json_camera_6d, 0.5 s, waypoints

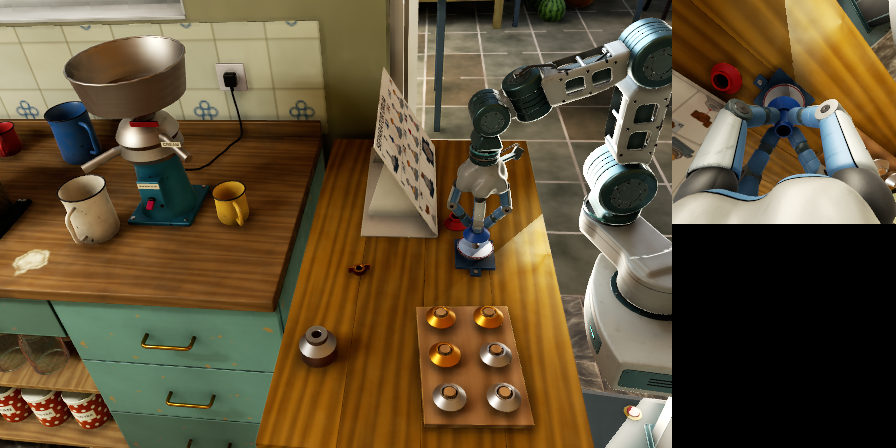R 306 -7 1261, 7 77 63, -22 63 -75, 20, tips 0 -20 156, 19 0 156, 0 19 156, -20 0 156. Base. Camera 1769, -7 -77 -63
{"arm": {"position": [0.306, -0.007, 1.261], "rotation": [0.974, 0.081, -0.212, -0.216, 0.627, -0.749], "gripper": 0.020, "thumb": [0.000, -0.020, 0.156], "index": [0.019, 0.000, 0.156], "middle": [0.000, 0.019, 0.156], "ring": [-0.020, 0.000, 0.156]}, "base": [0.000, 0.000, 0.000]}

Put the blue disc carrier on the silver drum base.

{"arm": {"position": [0.308, 0.019, 1.282], "rotation": [0.974, 0.084, -0.210, -0.216, 0.627, -0.749], "gripper": 0.015, "thumb": [0.000, -0.020, 0.155], "index": [0.018, 0.000, 0.155], "middle": [0.000, 0.018, 0.155], "ring": [-0.018, 0.000, 0.154]}, "base": [0.000, 0.000, 0.000]}
